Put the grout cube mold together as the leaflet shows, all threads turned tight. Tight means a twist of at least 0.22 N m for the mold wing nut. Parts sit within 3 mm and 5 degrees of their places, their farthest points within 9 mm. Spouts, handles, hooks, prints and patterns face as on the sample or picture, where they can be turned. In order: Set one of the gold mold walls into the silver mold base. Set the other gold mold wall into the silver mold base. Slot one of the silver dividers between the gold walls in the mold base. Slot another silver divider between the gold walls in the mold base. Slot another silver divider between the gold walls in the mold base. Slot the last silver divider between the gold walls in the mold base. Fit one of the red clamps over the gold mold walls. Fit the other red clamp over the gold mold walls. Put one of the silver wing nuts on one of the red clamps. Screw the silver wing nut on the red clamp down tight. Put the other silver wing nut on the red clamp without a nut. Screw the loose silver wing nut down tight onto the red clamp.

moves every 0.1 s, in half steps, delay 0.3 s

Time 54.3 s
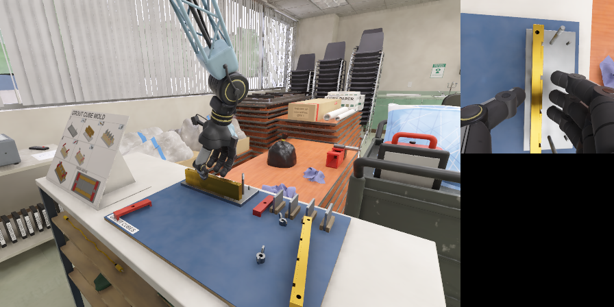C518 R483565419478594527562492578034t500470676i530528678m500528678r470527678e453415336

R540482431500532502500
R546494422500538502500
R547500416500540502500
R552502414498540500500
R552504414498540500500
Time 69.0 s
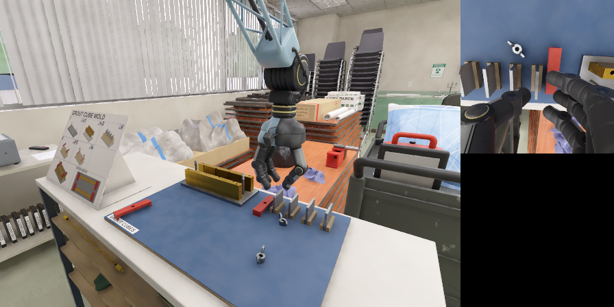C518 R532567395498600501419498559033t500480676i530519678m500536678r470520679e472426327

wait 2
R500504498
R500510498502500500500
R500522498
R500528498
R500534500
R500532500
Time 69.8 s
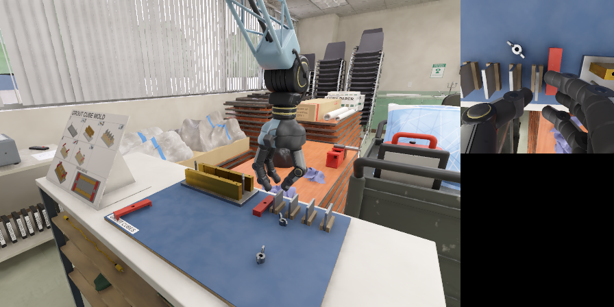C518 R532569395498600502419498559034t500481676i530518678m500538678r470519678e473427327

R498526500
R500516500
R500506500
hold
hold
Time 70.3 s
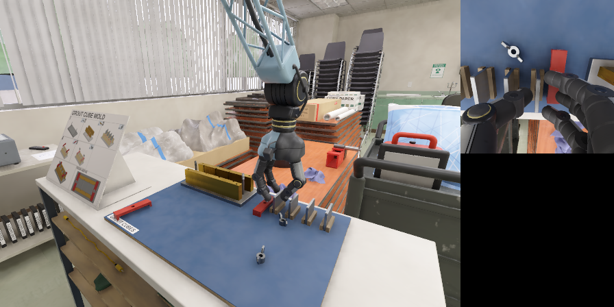C518 R532576395498600502419497559034t500481676i530518678m500538678r470519678e475431328

Rt500506500i500493500r500492500
hold
Ri500493500
hold
Rt500503499i500497499r500497499
Rt500505499i500495499r500495498
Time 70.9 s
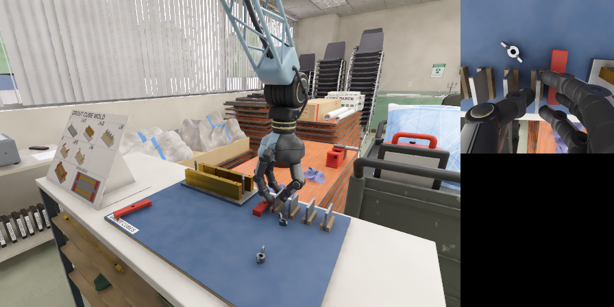C518 R532577395498600502419498559029t500486676i530513678m500538678r470513679e475431328

Rt500506498i500494498r500494497
Rt500507498i500493498r500493497
Rt500508497i500493497r500492497
Rt500509497r500492497
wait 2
R500490500
R498480500
R495462503
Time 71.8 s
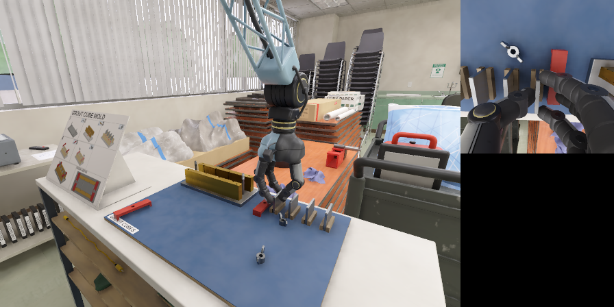C518 R532577395498600502419497559028t500487676i530511679m500538678r470511678e475431328

R488450508
R476436520
R460432529
R445432542
R431440549
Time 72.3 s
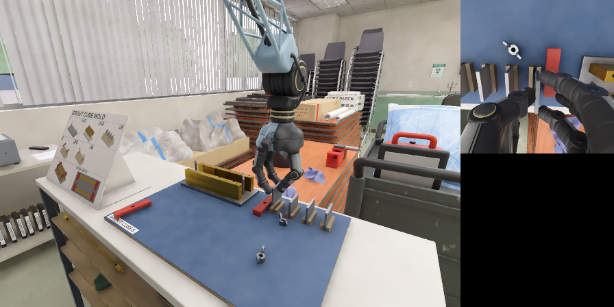C518 R529567397498600502419498559028t500487676i530511679m500538678r470511678e471425327

R423450558
R418458561
R416464563
R414472564
R412482564
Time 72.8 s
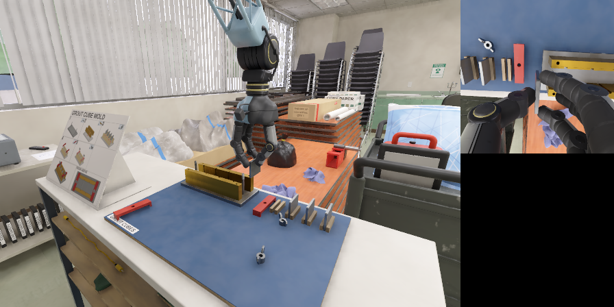C518 R512552410499600502419498559028t500487676i530511679m500538678r470511678e459416330

R411490566
R412500564
R414508564
R418518561
R424526556
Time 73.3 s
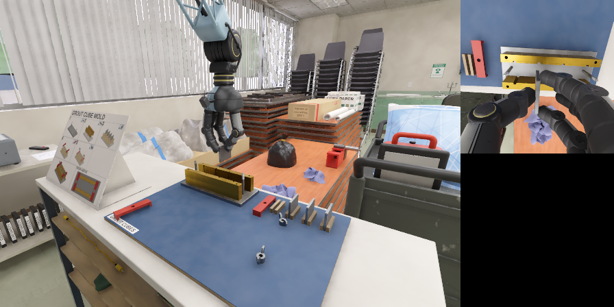C518 R489548426498600501419498559028t500487676i530511679m500538678r470511678e449414339

R438532545
R455532534
R474526519
R488518510e491508516
R496510501e494504511
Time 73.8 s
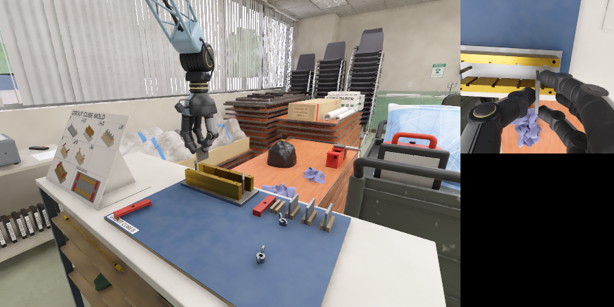C518 R472555439498600501419498559028t500487676i530511679m500538678r470511678e443419349

R498506500e497502504
Re502502500
hold
hold
R500498500
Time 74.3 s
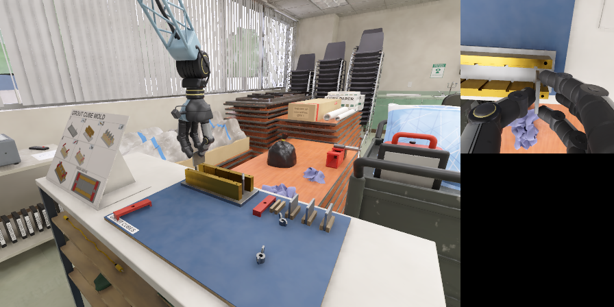C518 R470558440498600501419498559028t500487676i530511679m500538678r470511678e441420351

hold
R500500498
R501502496
R501506494500502500500
R503508495500502502500
R501508496
R500508498
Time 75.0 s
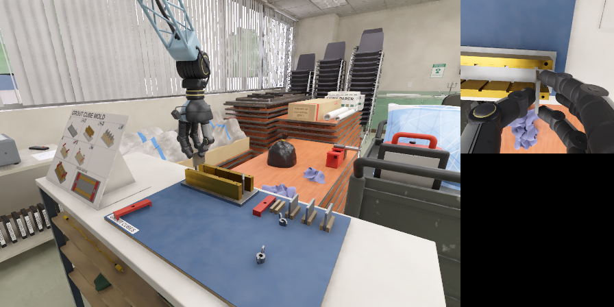C518 R470559440498600501419498559028t500487676i530511679m500538678r470511678e442420351

R498512500
R500518500
R500524500
R500526500
R498520502
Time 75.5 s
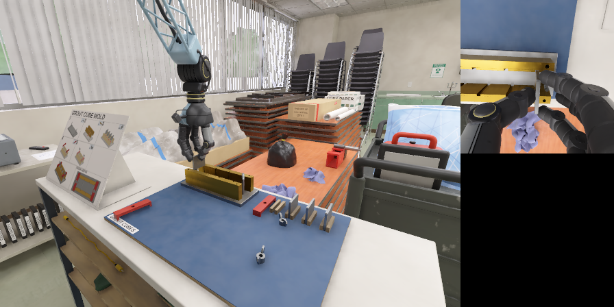C518 R470562439497600501420497559028t500487676i530511679m500538678r470511678e443422352

R498514502
hold
hold
hold
hold
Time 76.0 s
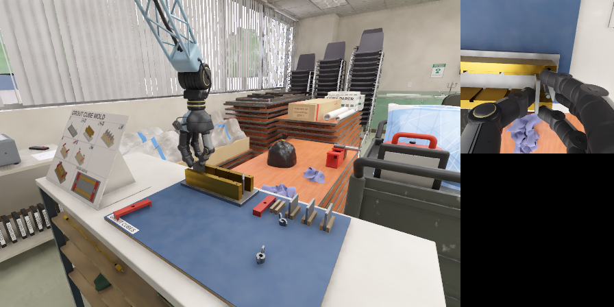C518 R470567440497600501420497559028t500487676i530511679m500538678r470511678e444424354

Rt500501499i500507499r500506499
Ri500506499
Rt500502498i500506499r500506499
R498500502t500503498i500507500r500507500
Rt500505497i500509501r500509501
Rt500507497i500510501r500510501
Rt500508497i500510501r500510501
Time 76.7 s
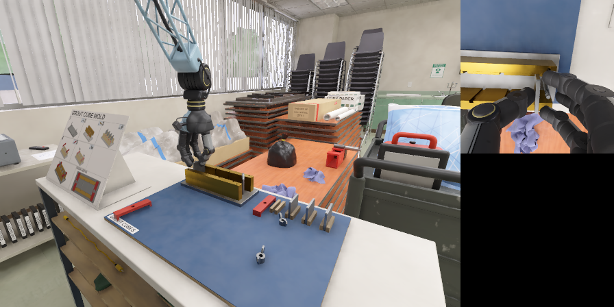C518 R470567440497600501420497559029t500486676i530517677m500538678r470517677e444424354

Rt500509497i500510501r500510501
Rt500510498i500511501r500510501
Ri500510501r500510501
Ri500509500r500509500
hold
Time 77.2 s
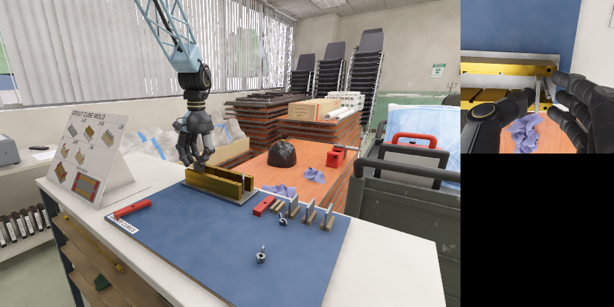C518 R470567439497600501420497559027t500488676i530533679m500538678r470532679e444424354

Rt500506497
R495506503t500505497
R495512503t500503496
R498520502t500502496
R496528501t500500497
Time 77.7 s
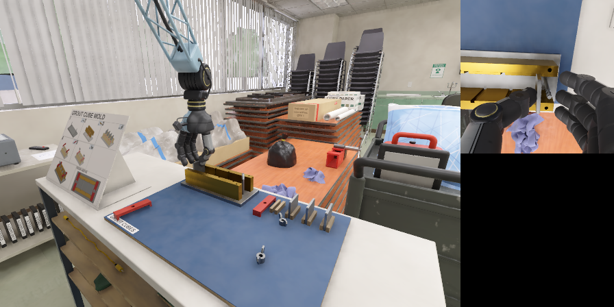C518 R470567439498600501420497559026t500489676i530541679m500538678r470541679e444424354

R498532502t500500499
R498528502t500500502
R498518500t500504502
R498510500t500508501
R500506500t500510500
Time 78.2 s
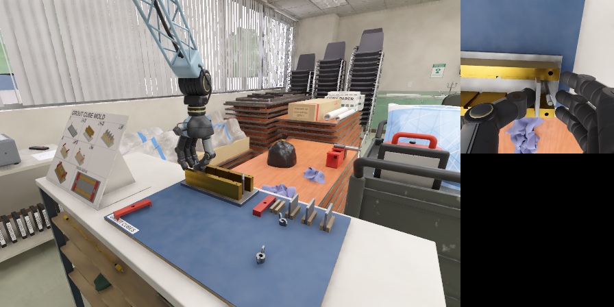C518 R470573440497600501420497559029t500486674i530541679m500538678r470541679e445427356

Rt500510499
Rt500509498
Rt500507496i500499500
R496502501t500505494i500498500r500498499
Rt500501495i500497500r500496500
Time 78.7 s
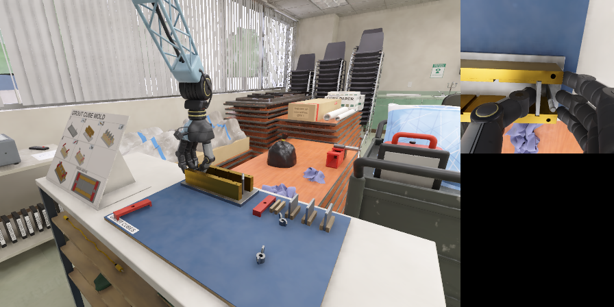C518 R470574439498600501420497559026t500489678i530542679m500538678r470542679e445428356

R498496500t500498495r500496499
R500482498t500499495i500497500r500496500
R503468496t500501497
R505450497t500502500i500499499
R507438495500502500500t500503503i500500499r500499500
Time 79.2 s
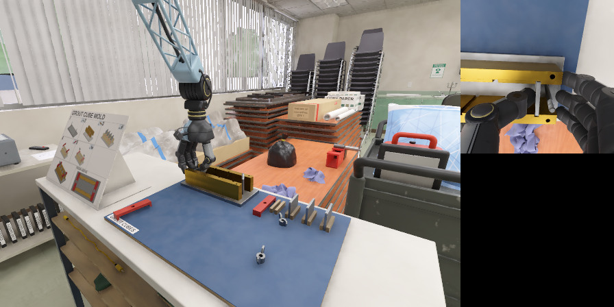C518 R470574439497600501420497559029t500486673i530540679m500538678r470540678e445427356

R512436490500510500500t500501504i500502499r500501500
R522444484500522500500t500500503r500503500
R536462474500538500500i500502500r500503500
R550478465500550500500r500503500
R560492455500562500500i500501500
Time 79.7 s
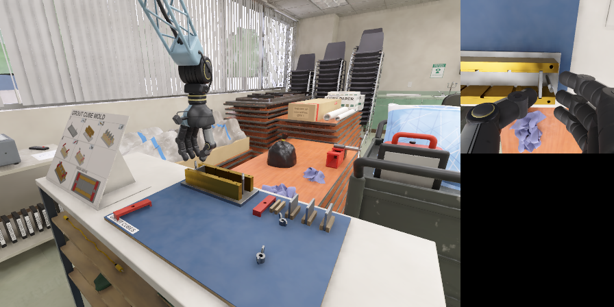C518 R473560437498600502424497565027t500488675i530541678m500538678r470540678e443420350

R567498450500568500500
R569504449500570500500
R571506449500572500500
R571506449500572500500
R569506449500572500500
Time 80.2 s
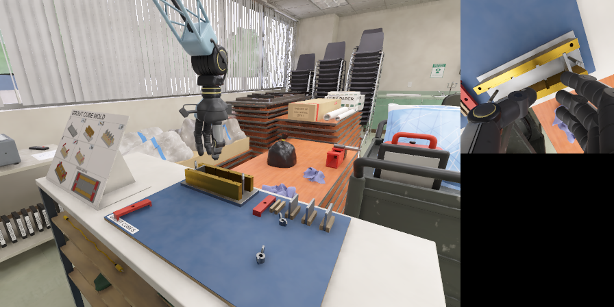C518 R488557426499600503469497595028t500487676i530542678m500538678r470542678e443416346

R569506449500570500500
R569508449500570500500
R569508449500572500500
R569508449500572500500e504512509
R569508449500570500500
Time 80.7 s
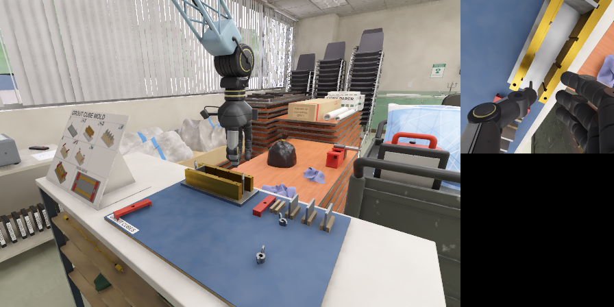C518 R506559413500600503532497595028t500487676i530542678m500538678r470542678e445417344

R569508451498570500500
R571508449498572500500
R571510449500572498500
R569510449500570498500
R567510448500570500500
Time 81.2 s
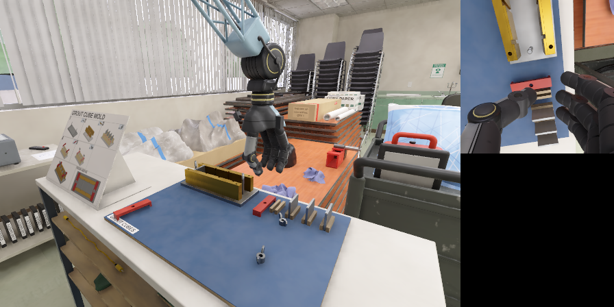C518 R524561400501600501583498556028t500487676i530542678m500538678r470542678e449421347

R569512449500570500500
R571510451500572498500
R569512449500572500500
R569512451500570500500
R562514455500562500500
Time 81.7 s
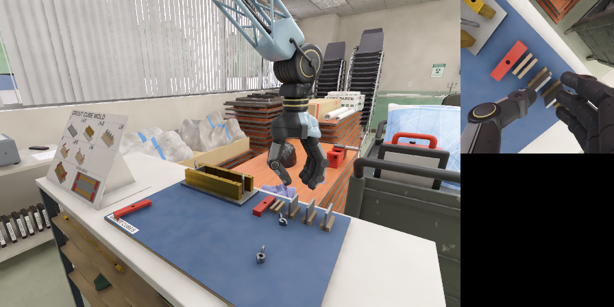C518 R543564387502600500600498495028t500487676i530542678m500538678r470542678e455428348

R553512462500552498500
R536506473500538498500
R524506482500526498500
R514502491
R505500497500504500500
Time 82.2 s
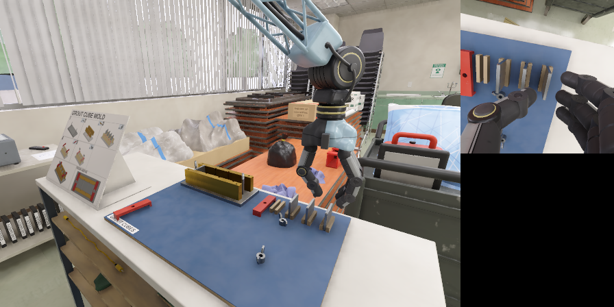C518 R557567377501600499584498446028t500487676i530542678m500538678r470542678e462436349

hold
hold
Rt500494500i500490500r500489500
Ri500493501r500492501
Ri500492501r500492501
Ri500492501r500492501
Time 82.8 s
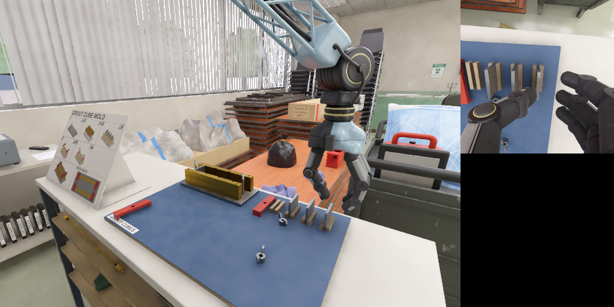C518 R559567376501600499581498441028t500487676i530542678m500538678r470542678e463437349

Ri500491500r500491500
Ri500491500r500490499
Ri500490499r500489499
Ri500491499r500492499
hold
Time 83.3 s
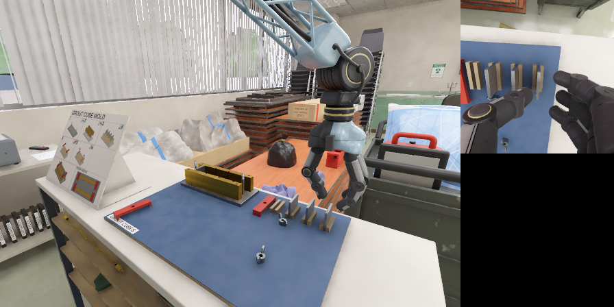C518 R559567376502600499581498441033t500482676i530529679m500538678r470528679e463437349

hold
hold
R500506498
R502512498
R502524498498500502500
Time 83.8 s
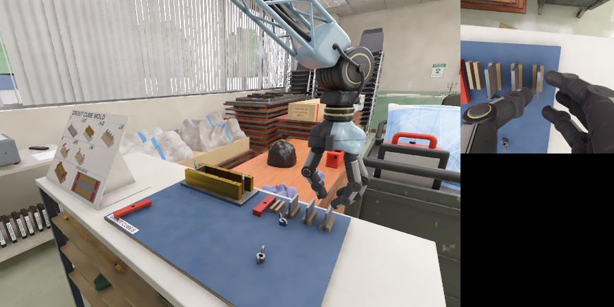C518 R559567376502600499581498441034t500481676i530519678m500538678r470519678e463437349

R502530498
R502536500
R502532500
R500526500
R498516500
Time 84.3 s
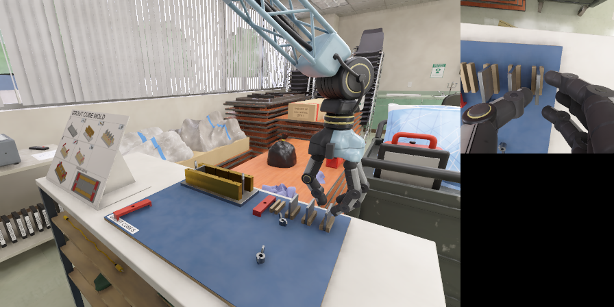C518 R559573375501600498581498441034t500481676i530519678m500538678r470519678e465441350

hold
hold
hold
hold
Rt500506500i500493500r500492500
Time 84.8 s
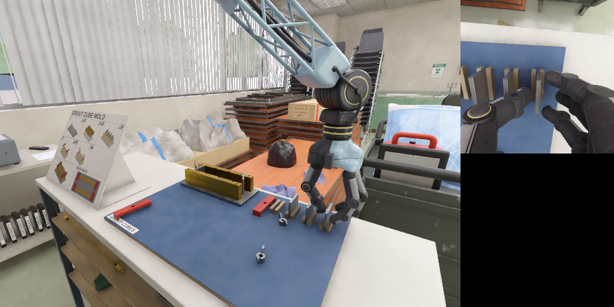C518 R559577375501600498581498441034t500481676i530519678m500538678r470519678e466443351

hold
Ri500493500
hold
Rt500503500i500496500r500496499
Rt500504499i500495499r500495498
Rt500505498i500493498r500493498
Rt500506497i500492497r500493497
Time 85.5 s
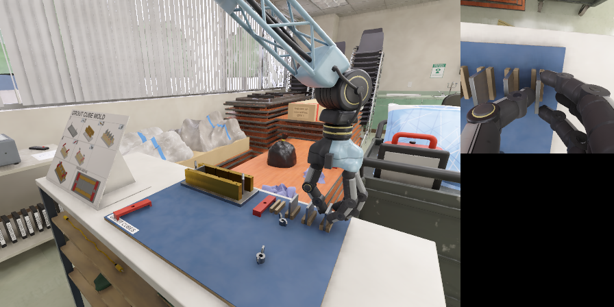C518 R559577375501600498581498441029t500486676i530512679m500538678r470512679e466443351

Rt500507497i500492496r500492497
R500500500t500508496r500492496
hold
hold
R500490500
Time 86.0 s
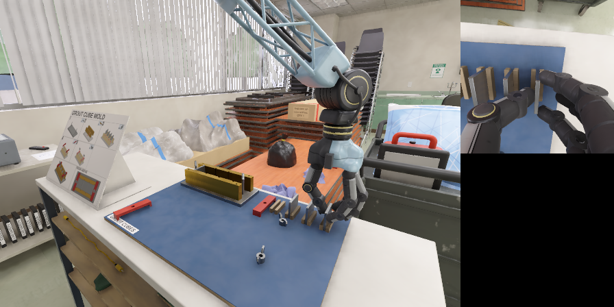C518 R559577375501600498581498441029t500486676i530511678m500538678r470511678e466443351

R500478500
R495462503e484480501
R488448508e475472501
R476434518e465460501
R462426525e455452501
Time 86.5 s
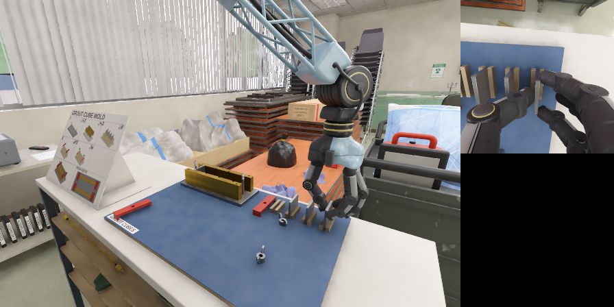C518 R559573375501600498581498441029t500486676i530511678m500538678r470510678e465441351

R446426536
R434432546
R426440555500500500500
R421450558
R417460561
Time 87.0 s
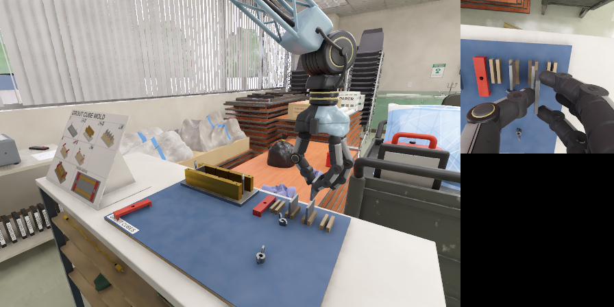C518 R548556383501600498581498441029t500486676i530511678m500538678r470510678e452429352

R414468562
R412478564
R412486564500500500500
R412502562e441492521
R417514561e446500524
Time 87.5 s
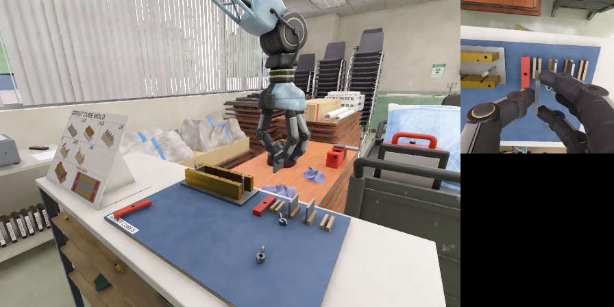C518 R527546399502600498581498441029t500486676i530511678m500538678r470510678e436420355

R426530553e460508527
R442538544e473512523
R462542527e486516520
R476540516e495516515
R491532506e500512510
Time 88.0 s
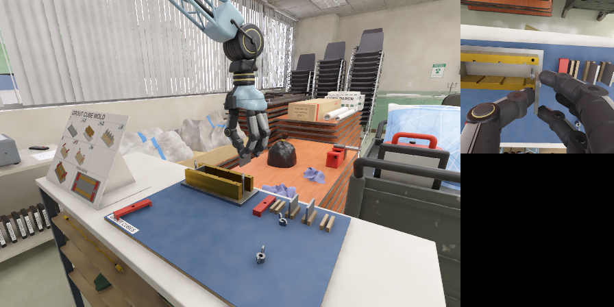C518 R507551413502600498581497441029t500486676i530511678m500538678r470510678e423420361

R498522502e503508507
R500512500
R500506498
hold
hold
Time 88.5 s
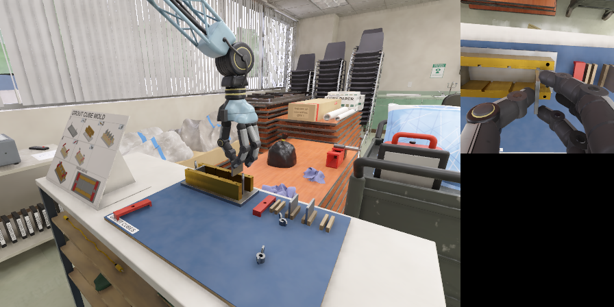C518 R504558415502600498581498441029t500486676i530511678m500538678r470510678e423423364

hold
R500500500
R500504498500500498500
R502508498
R502508498
R502510498
R500512498
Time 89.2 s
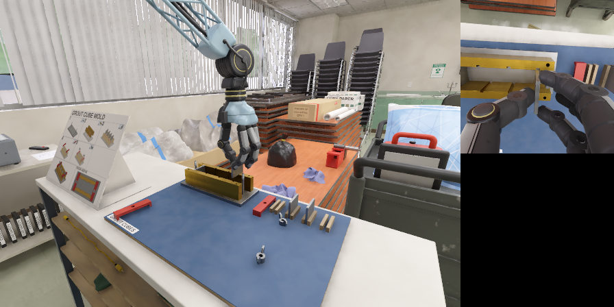C518 R504559415502600498581497441029t500486676i530511678m500538678r470510678e423424364

R500514500500500498500
R500518500
R500522500
R502524498
R502518498
